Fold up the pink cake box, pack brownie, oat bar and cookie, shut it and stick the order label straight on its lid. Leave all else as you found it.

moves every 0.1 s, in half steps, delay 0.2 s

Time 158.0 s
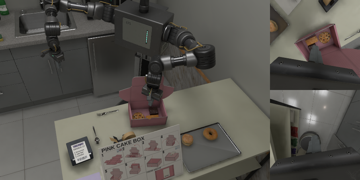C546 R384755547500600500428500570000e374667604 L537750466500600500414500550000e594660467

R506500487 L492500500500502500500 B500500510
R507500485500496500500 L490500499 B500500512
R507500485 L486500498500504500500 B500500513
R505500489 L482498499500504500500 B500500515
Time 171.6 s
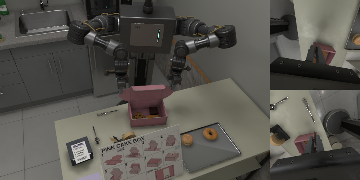C546 R492750490500600500485500599005e437655501 L573750502500600500514500401005e628654505

hold
hold
R500500500500498500500 L501500498500502500500
R502500494498490499500 L500500492498510499500
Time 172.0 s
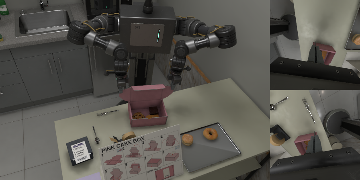C546 R492750490500600500485500599002e437655501 L573750502500600500514500401002e628654505

R504500487496478499505 L501500484496522501505
R508500473494460498500 L500500473494540500500
R513500464493444496500e506496500 L499500462491556503500
R519502458490432491500e498500501 L495502455488568507500e513504504
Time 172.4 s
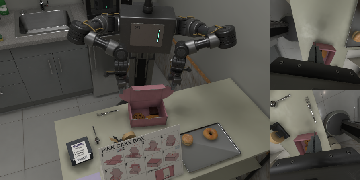C546 R492750487500600498473502596002e438655501 L574750499500600498501498400002e628654505

R526504456489424486500e492506500 L490504449486576511500e519508506
R532506457491422483500e488516498 L484506449486578512505
R535510458493420481505e489520497 L479510450487580515500
R540512464496422478500e487524496 L474512455488578519505
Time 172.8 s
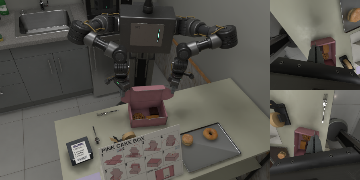C546 R497750479510599495428510569004e438656501 L571750490492599493451490413004e631655505

R543512469497422476505e492526493 L471512458491578522505
R545514476500422473505e498528491 L465514464493578525505
R545514482502422473505 L463514470494578525505
R543512488504426472505 L463512476494574525505
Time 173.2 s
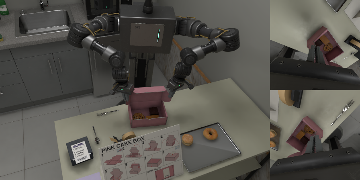C546 R505752473525597504406523526007e437660500 L566752482475597497418477448007e636661506

R538512493506436475505 L466512481496564526505
R530516490508454480500 L474516482502548521505
R521524485510470486505 L485524481507532517505
R513536477514484494500 L495536475514516510500
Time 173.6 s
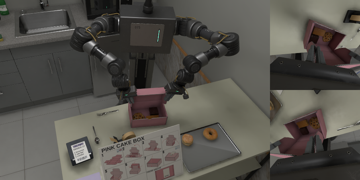C546 R511753471533593518407535493009e442664497 L560753479463593507409465479009e637666504

R507548471519494499505 L501548469517506505505
R505558468520500502500 L505558468520502504500
R505560468520502504500 L505560470520500504500
R503558476520500504500 L504556478520498504500
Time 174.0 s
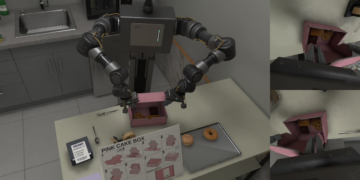C546 R513761465533589532408538492009e453671493 L560762472459589521409463482010e631673500

R502550486518500503500 L502548486518500503500
R500534492512500502500 L502534494512500502500
R499522498 L501520498508500502500
hold
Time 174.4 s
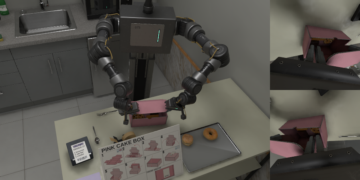C546 R514769462531585542407536495009e466680491 L561770469458586530410464478009e624680497

hold
R499502502
hold
hold
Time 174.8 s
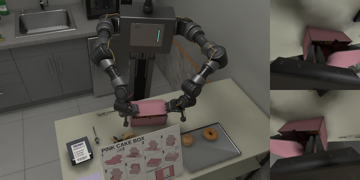C546 R513770462531585541407536495009e467681491 L561770469458585531410464477009e624681496

R499502502500500500510 L500500500500500500510
R499502502500500500508 L500500500500500500508
hold
R500500500501502498500
hold
R502500501
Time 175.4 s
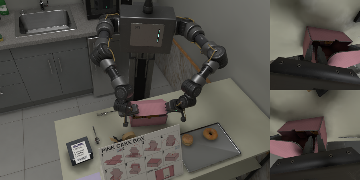C546 R513770462531585541407536495017e466681491 L561770469458585531410464477017e624681496

R498502501500500500513 L502502501498500499513
R489506501 L508506502
R483498495 L516498501500500500500
R481482488 L522482496
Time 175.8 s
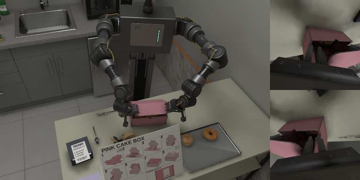C546 R513770462532585542407537496017e465681491 L561771469458586530410464477017e624681497

R477460479 L527460487
R475444474 L535444481
R464442473494500507500 L540440485497486497500e540456520
R456454479481498513500 L545446497493462494500e580464539
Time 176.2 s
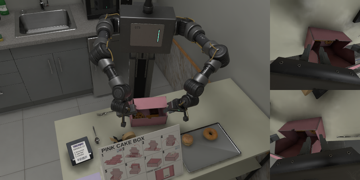C546 R508765459532585541407537496030e465678491 L566765468458585531410464477030e627677498

R450468487473498521503 L545454511489440488500e607474555
R448470491467498526500e452444515 L542456519488428486500e607480561
R447470490465498525504e452454515 L529456523488428486505e583480556
R443470487465498525500e452460515 L514456523488428486500
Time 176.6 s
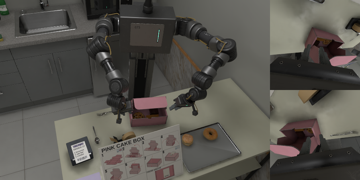C546 R501758456524592531404528491030e460667493 L574757467456589515417467456030e643672506

R441472487465498525500e456460516 L498458527488428486511
R443472487465498525500 L486458531488426484500
R455474491473498521500 L480458534489428486505
L477460535489428486500
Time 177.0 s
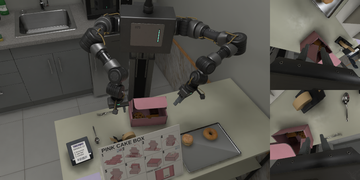C546 R489752453506600507401506486034e451659496 L576748473466593485447468422042e651666513

R492496498494500505500 L466462530489430486512
L447468524489436486500e370422459
R499502498500500500500 L420476516491444487515
L397486509493452489500
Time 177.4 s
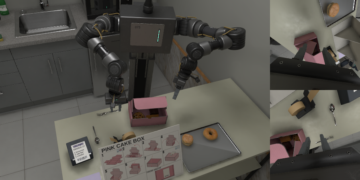C546 R487750453500600500401500485034e449657498 L570740479485593467483465408059e636655508

L386492503494458492516e306454473
L387496500494462492500e309452497
L409496498495470494500e342456513
R501498502 L446498500497482497500e406476514
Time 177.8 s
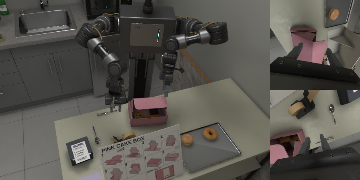C546 R486750452500600500401500485034e449657498 L550738480501592461507461408088e601644503

L479498500
hold
hold
hold
